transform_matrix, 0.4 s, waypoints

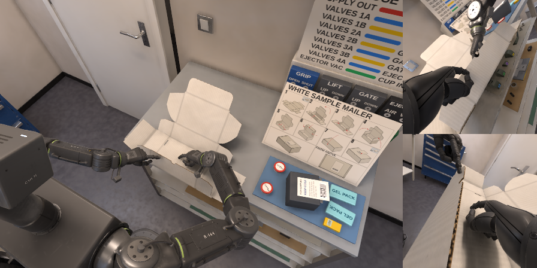R 486 -55 816, -19 20 -96, 36 92 13, 0, tips 27 65 79, 25 97 100, 4 33 53, -8 32 49, -19 31 46. L 389 97 871, 21 -12 -97, -83 50 -24, 0, tips 28 -66 80, 25 -99 99, 4 -34 53, -9 -32 49, -19 -32 46. Base. Camera 104 -388 1838, 46 30 -84, 49 -87 -5
right matrix: -0.914 0.360 -0.185 0.486 0.323 0.924 0.204 -0.055 0.245 0.126 -0.961 0.816; gripper: 0.000; thumb: 0.027 0.065 0.079; index: 0.025 0.097 0.100; middle: 0.004 0.033 0.053; ring: -0.008 0.032 0.049; little: -0.019 0.031 0.046
left matrix: -0.517 -0.829 0.214 0.389 -0.856 0.504 -0.117 0.097 -0.011 -0.244 -0.970 0.871; gripper: 0.000; thumb: 0.028 -0.066 0.080; index: 0.025 -0.099 0.099; middle: 0.004 -0.034 0.053; ring: -0.009 -0.032 0.049; little: -0.019 -0.032 0.046
base: 0.000 0.000 0.000

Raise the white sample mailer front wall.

right matrix: -0.914 0.355 -0.197 0.483 0.326 0.930 0.169 -0.057 0.243 0.090 -0.966 0.809; index: 0.022 0.071 0.106; little: -0.018 0.031 0.046
left matrix: -0.514 -0.829 0.223 0.368 -0.858 0.498 -0.125 0.138 -0.008 -0.255 -0.967 0.908; thumb: 0.028 -0.065 0.079; index: 0.023 -0.095 0.101; ring: -0.009 -0.031 0.049
